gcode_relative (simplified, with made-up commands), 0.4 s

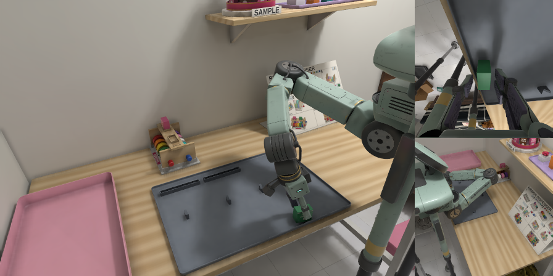R 280 242 55, -9 -33 -94, 96 -27 0, 45. Base. Camera -145 722 668, 79 -35 -51, -44 -89 -7

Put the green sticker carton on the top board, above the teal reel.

G91 G1 X0.0 Y0.0 Z-8.5
